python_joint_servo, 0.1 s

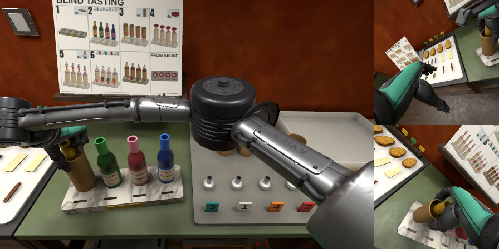R joints 92 -3 -93 73 51 -89 92, 540 119 156, 0 -2 -100, 97 -26 0, 55, tips 14 10 124, 24 80 125, 6 80 126, -11 43 56, -22 42 51. L joints 80 99 -67 126 78 -63 32, 431 369 241, 0 0 -100, -100 0 0, 96, tips 15 12 123, 21 -106 124, 4 -106 125, -13 -107 122, -28 -104 102. Torso joints 270. Base. Head -22 33. Camera 126 -33 536, 72 -31 -62, -37 -93 4
right.servo_j([1.614, -0.056, -1.622, 1.266, 0.886, -1.548, 1.608])
right.gripper.move(0.055)
right.move_thumb(0.014, 0.010, 0.124)
right.move_index(0.024, 0.080, 0.125)
right.move_middle(0.006, 0.080, 0.126)
right.move_ring(-0.011, 0.043, 0.056)
right.move_little(-0.022, 0.042, 0.051)
left.servo_j([1.393, 1.721, -1.165, 2.204, 1.355, -1.091, 0.563])
left.gripper.move(0.096)
left.move_thumb(0.015, 0.012, 0.123)
left.move_index(0.021, -0.106, 0.124)
left.move_middle(0.004, -0.106, 0.125)
left.move_ring(-0.013, -0.107, 0.122)
left.move_little(-0.028, -0.104, 0.102)
torso.move(0.270)
base.move(0.000, 0.000, 0.000)
head.move(-0.376, 0.580)

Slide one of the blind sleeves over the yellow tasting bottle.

right.servo_j([1.645, -0.052, -1.588, 1.276, 0.907, -1.581, 1.586])
right.gripper.move(0.059)
right.move_thumb(0.014, 0.008, 0.124)
right.move_index(0.024, 0.083, 0.125)
right.move_middle(0.006, 0.083, 0.126)
right.move_ring(-0.011, 0.043, 0.055)
left.servo_j([1.393, 1.723, -1.165, 2.206, 1.355, -1.091, 0.564])
head.move(-0.374, 0.578)
